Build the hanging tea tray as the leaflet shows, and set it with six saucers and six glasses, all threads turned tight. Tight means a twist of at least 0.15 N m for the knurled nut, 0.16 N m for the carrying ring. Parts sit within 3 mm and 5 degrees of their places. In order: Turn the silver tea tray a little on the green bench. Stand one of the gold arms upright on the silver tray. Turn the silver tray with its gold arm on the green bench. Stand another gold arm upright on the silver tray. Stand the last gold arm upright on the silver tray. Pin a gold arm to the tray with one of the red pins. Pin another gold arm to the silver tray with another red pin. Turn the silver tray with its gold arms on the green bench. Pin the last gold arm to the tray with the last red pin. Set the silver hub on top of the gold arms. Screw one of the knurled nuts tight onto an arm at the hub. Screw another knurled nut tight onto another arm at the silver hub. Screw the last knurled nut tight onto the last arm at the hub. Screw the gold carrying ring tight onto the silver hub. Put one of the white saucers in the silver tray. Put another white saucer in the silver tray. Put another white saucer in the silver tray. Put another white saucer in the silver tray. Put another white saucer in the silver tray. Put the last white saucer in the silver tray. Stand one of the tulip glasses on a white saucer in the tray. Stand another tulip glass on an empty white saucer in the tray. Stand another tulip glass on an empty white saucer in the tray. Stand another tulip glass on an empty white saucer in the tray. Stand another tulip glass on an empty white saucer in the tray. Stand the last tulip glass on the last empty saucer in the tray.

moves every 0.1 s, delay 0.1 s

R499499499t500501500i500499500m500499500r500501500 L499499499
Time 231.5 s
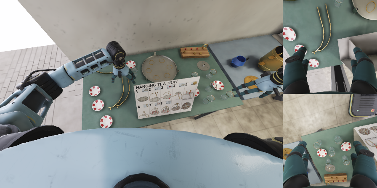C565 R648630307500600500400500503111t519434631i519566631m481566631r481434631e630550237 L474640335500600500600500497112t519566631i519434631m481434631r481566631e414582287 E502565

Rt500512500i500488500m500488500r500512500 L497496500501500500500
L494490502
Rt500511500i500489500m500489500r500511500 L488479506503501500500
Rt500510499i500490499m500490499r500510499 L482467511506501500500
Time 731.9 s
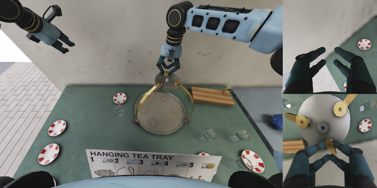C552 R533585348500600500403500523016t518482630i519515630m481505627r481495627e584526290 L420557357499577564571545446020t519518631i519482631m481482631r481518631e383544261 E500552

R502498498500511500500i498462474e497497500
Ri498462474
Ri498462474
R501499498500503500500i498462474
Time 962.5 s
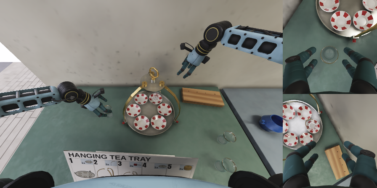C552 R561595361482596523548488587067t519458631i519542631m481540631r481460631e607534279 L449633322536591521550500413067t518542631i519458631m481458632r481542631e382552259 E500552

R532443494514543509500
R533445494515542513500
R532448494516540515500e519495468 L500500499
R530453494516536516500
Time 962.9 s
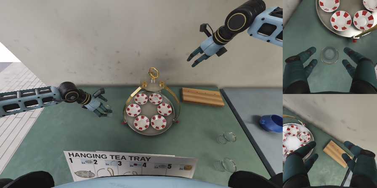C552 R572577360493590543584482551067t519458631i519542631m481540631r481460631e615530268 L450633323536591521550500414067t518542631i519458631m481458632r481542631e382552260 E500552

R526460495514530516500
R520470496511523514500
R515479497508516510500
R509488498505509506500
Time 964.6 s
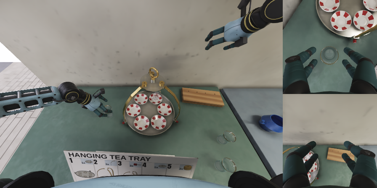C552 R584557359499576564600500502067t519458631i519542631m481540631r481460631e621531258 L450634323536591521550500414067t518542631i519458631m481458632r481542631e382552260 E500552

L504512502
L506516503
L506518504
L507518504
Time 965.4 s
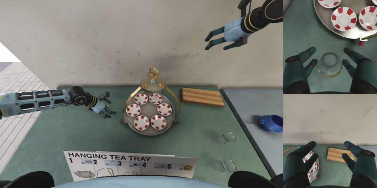C552 R584557359499576564600500502067t519458631i519542631m481540631r481460631e621531258 L453643325536591521550500414067t518542631i519458631m481458632r481542631e385555266 E500552

hold
hold
R500499499
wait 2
Lm500515500r500486500
Lm500514500r500487500
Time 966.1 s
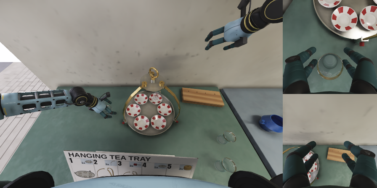C552 R584557359499576564600500502067t519458631i519542631m481540631r481460631e621531258 L453644326536591521550500414067t518542631i519458631m481458632r481542631e386556267 E500552

Lm500514500r500487500
Lm500512499r500488500
Lm500512499r500489500
Lm500511499r500489499
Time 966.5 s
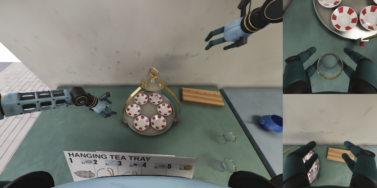C552 R584557359499576564600500502067t519458631i519542631m481540631r481460631e621531258 L453644326536591521550500414067t518542631i519458631m481473632r481528632e386556267 E500552

Lm500512498r500488498
Lm500512498
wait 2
L500496499
L500492499
L500485499
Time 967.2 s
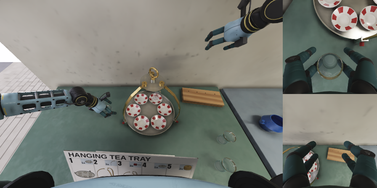C552 R584557359499576564600500502067t519458631i519542631m481540631r481460631e621531258 L453644325536591521550500414067t518542631i519458631m481474633r481527632e386556267 E500552

L500478499
L501471499
L502467500
L506464505500502501500
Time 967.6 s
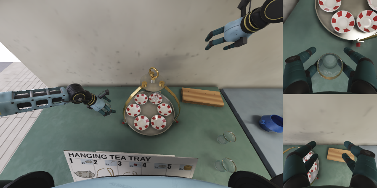C552 R584557359499576564600500502067t519458631i519542631m481540631r481460631e621531258 L453639325536591522550500414067t518542631i519458631m481474633r481527632e384554265 E500552

L511464512501504503500e507486511
L521464524503509507500e519481527
L530465535505515510500
L539469545505521511500
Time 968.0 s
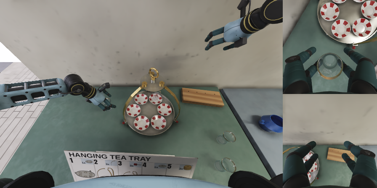C552 R584558359499576565600500502067t519458631i519542631m481540631r481460631e622531258 L456627329535591521547503412067t518542631i519458631m481474633r481527632e386550267 E500552

L545473551505526510500
L547484553502529506500
L546496551499530501500
L542509544495528495500
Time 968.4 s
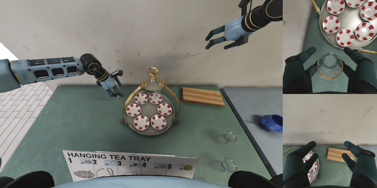C552 R584557359499576564600500502067t519458631i519542631m481540631r481460631e621531258 L469617345529594517521511403067t518542631i519458631m481474633r481527632e401545283 E500552

L538519536493525491500
L534525523493519491500
L531526512494513492500
L531524501497507494500
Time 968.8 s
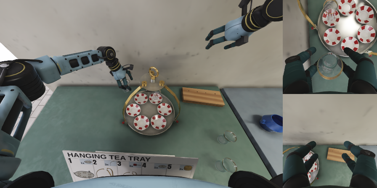C552 R584557359499576564600500502067t519458631i519542631m481540631r481460631e621531257 L482621358537593500492503400067t518542631i519458631m481474633r481527632e420554294 E500552

L532520494
L533517490500501498500
L533515488
L531514488500500500500
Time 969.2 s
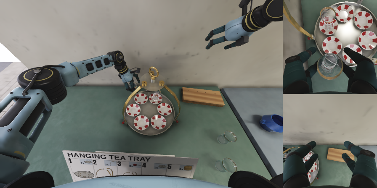C552 R584557359499576564600500502067t519458631i519542631m481540631r481460631e621531257 L492627358542591494486500401067t518542631i519458631m481474633r481527632e431560297 E500552

L527512489
L521509491
L514505493
L508502496
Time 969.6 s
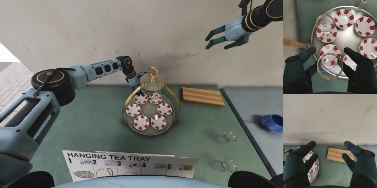C552 R584557359499576564600500502067t519458631i519542631m481540631r481460631e621531257 L503633354542591494486499401067t518542631i519458631m481474633r481527632e436563297 E500552

hold
hold
hold
hold
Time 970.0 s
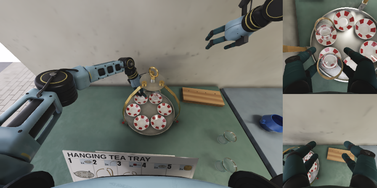C552 R584557359499576564600500502067t519458631i519542631m481540631r481460631e621531258 L505633354542591494486500401067t518542631i519458631m481474633r481527632e437563298 E500552

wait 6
L498499498
hold
hold
hold
hold
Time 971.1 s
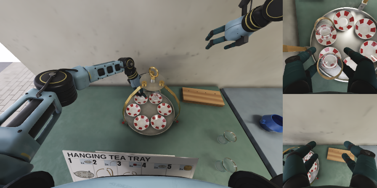C552 R584557359499576564600500502067t519458631i519542631m481540631r481460631e621531258 L505633354542591494486500401067t518542631i519458631m481474633r481527632e437563297 E500552

L499502499
L499505499
L498510498501500500500
L498513498
L498513498501500501500
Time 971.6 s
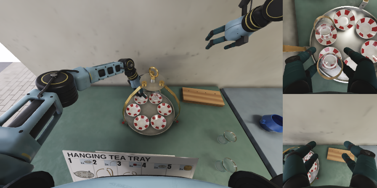C552 R584557359499576564600500502067t519458631i519542631m481540631r481460631e621531258 L505635354542591494486500401067t518542631i519458631m481474633r481527632e437564297 E500552

L499511498
L499506499
hold
hold
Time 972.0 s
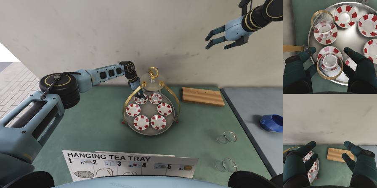C552 R584557359499576564600500502067t519458631i519542631m481540631r481460631e621531258 L504639353541591494486500401067t518542631i519458631m481474633r481527632e438566297 E500552

hold
L499500498
L499501498
L499502498
L499503498
L499504498
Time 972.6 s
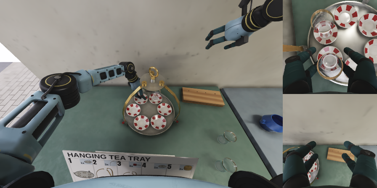C552 R584557359499576564600500502067t519458631i519542631m481540631r481460631e621531258 L504640353541591495486500401067t518542631i519458631m481474633r481527632e438566297 E500552

hold
L499501499
hold
hold
hold
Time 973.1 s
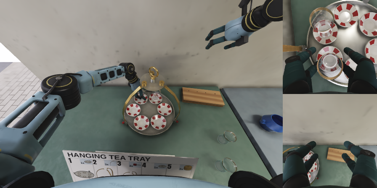C552 R584557359499576564600500502067t519458631i519542631m481540631r481460631e621531258 L504641353541591495486500401067t518542631i519458631m481474633r481527632e439567297 E500552

Lm500486500r500514500
Lm500484501r500516501
Lm500484501r500516501
Lm500488499r500511499
Lm500496498r500502498
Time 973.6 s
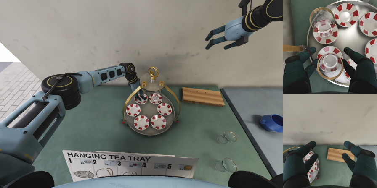C552 R584557359499576564600500502067t519458631i519542631m481540631r481460631e621531258 L504641353541591495486500401067t518542631i519458631m481462633r481540633e439567297 E500552

Lm500500498r500499498
Lm500502499r500497499
Lm500502499
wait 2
R499498499m500502500r500498500 L498496499
R499496499 L497493499e501494501
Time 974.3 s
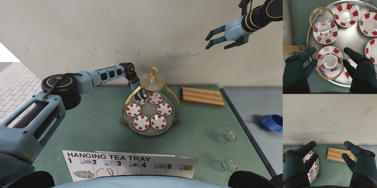C552 R584557359499576564600500502067t519458631i519542631m481540631r481460631e621531258 L504641353541591495486500401067t518542631i519458631m481460631r481541632e439567297 E500552

R499494499 L494487499
R498494498 L491482500
L486478501
L481476503
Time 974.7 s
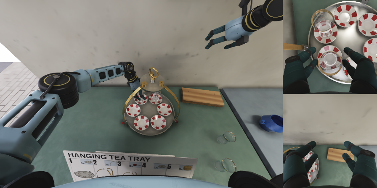C552 R584556359499576564600500502067t519458631i519542631m481542631r481459631e621531258 L503639354541591495486501401067t518542631i519458631m481460631r481541632e437565297 E500552

R499498499 L477478504
L474479506
L471481507
L470482508
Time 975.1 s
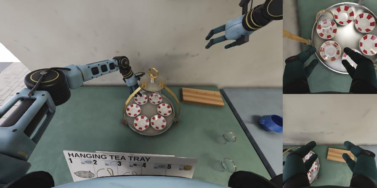C552 R584556359499576564600500502067t519458631i519542631m481542631r481458631e621531258 L498632355541591495486501401067t518542631i519458631m481460631r481541632e431561297 E500552

L470483508
L469482509500498500500
L466479509500494499500
L462474511501489498500
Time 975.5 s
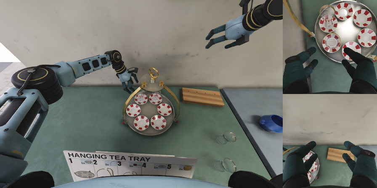C552 R584556359499576564600500502067t519458631i519542631m481542631r481458631e621531258 L487626358541591495486501401067t518542631i519458631m481460631r481541632e426559296 E500552

L457467512502481497500
L452460512503474496500
L448453511504468496500
L445449509504464495500e452472472
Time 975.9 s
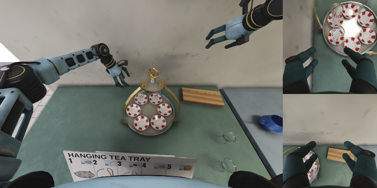C552 R584556359498576564600501502067t519458631i519542631m481542631r481458631e621531258 L474616362544590505504503400067t518542631i519458631m481460631r481541632e415554292 E500552

L444446506504462495500
L444445502504462494500
L445445498504461494500
L446444495504461494500
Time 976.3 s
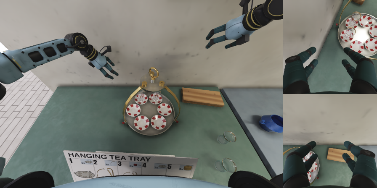C552 R584556359499576564600500502067t519458631i519542631m481542631r481458631e621531258 L457599366542587527545506411067t518542631i519458631m481460631r481541632e399545282 E500552

L447444492504459494500
L448443489505458494500
L450444486505457494500
L452445484505457494500
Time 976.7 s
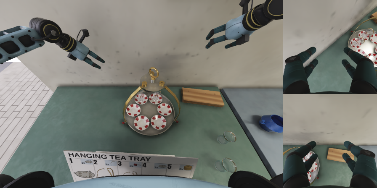C552 R584556359499576564600500502067t519458631i519542631m481542631r481458631e621531258 L439581364530582548580506440068t518542631i519458631m481460631r481541632e388539269 E500552

L458449483504459494500e489488475
L464455484504463495500
L474466487503471497500
L482477490502479498500
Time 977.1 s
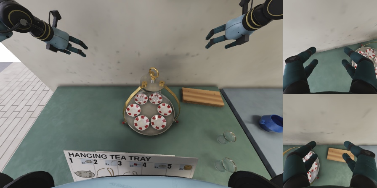C552 R584556359499576564600500502067t519458631i519542631m481542631r481458631e621531258 L426566360513578561597502477068t518542631i519458631m481460631r481541632e383536259 E500552

L490487494501487499500
hold
hold
hold
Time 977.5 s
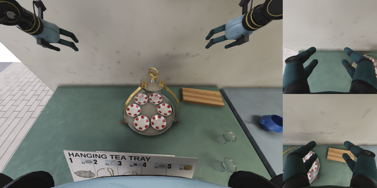C552 R584556359499576564600500502067t519458631i519542631m481542631r481458631e621531258 L419558357500576565600500500068t518542631i519458631m481460631r481541632e383535257 E500552

L500499499
hold
hold
hold
L501500499
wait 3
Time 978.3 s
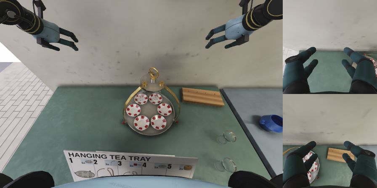C552 R584556359499576564600500502067t519458631i519542631m481542631r481458631e621531258 L419558357499576565600500501068t518542631i519458631m481460631r481541632e383534257 E500552

B500499500
B498493500
B494482500
B489468499
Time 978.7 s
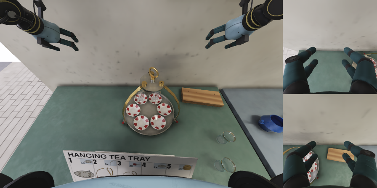C552 R584556359499577564600500502067t519458631i519542631m481542631r481458631e622530258 L420559357500576564600499501068t518542631i519458631m481460631r481541632e383534257 E500552

B485456499
B482447499
B481442499
B481441499
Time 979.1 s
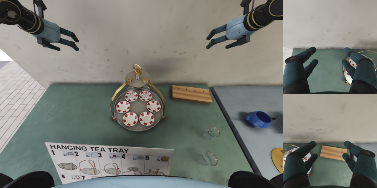C552 R585556359499576564600501502067t519458631i519542631m481542631r481458631e619531259 L420558357499576565600500501068t518542631i519458631m481460631r481541632e380534258 E500552

B481443499
B482448499
B485455499
B489466499
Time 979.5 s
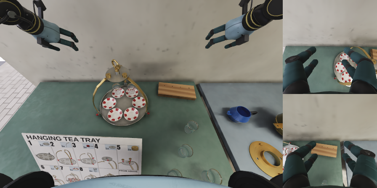C552 R584556359498576564600501502067t519458631i519542631m481542631r481458631e618531259 L419558358499576565600500501068t518542631i519458631m481460631r481541632e380534258 E500552

B493479499
hold
hold
hold
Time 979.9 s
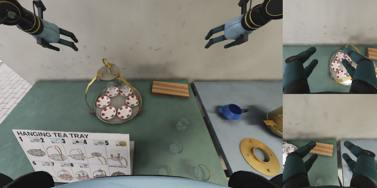C552 R583556359498576564600501502067t519458631i519542631m481542631r481458631e620530259 L419558358499576565600500501068t518542631i519458631m481460631r481541632e382535257 E500552

hold
hold
hold
hold
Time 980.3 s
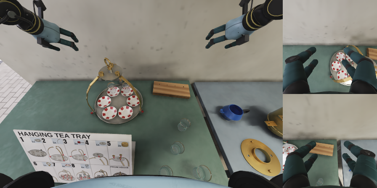C552 R584556359499576564600500502067t519458631i519542631m481542631r481458631e621531258 L419558357499576565600500501068t518542631i519458631m481460631r481541632e383534257 E500552

hold
R497502497500496500500
R497505494500490500500
R496511491501481501500
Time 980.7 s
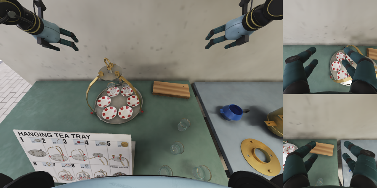C552 R584556359497577564600500504067t519458631i519542631m481542631r481458631e622531258 L419558358499576565600500501068t518542631i519458631m481460631r481541632e383534257 E500552

R494516490501473501500
R491522489501465502500
R488526489500459502500
R485529489500455502500
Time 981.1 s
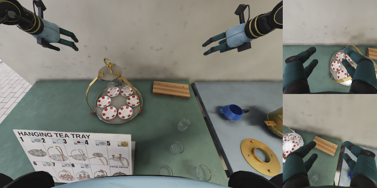C552 R581562356477576561594501534067t519458631i519542631m481542631r481458631e624536255 L419558358499576565600500501068t518542631i519458631m481460631r481541632e383534257 E500552

R482531488501453503500
R479533486501452503500e497508512
R476537483501451503500e493505520
R475541479501450503500
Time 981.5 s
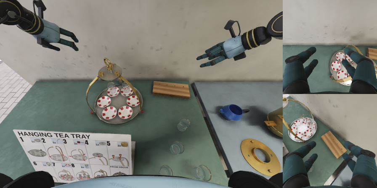C552 R574572352449575541565503576067t519458631i519542631m481542631r481458631e625541255 L419558358499576565600500501068t518542631i519458631m481460631r481541632e383534257 E500552

R474546476501450503500
R476551472501450503500
R478555468501450503500
R483559464501450503500
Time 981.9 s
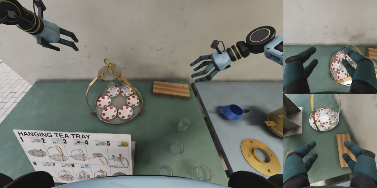C552 R567585345434574512521503598067t519458631i519542631m481542631r481458631e622543263 L419558358499576565600500501068t518542631i519458631m481460631r481541632e383534257 E500552

R487561462500450503500e479516533
R494562459500450502500
R500560458500450502500
R505557457501452502500
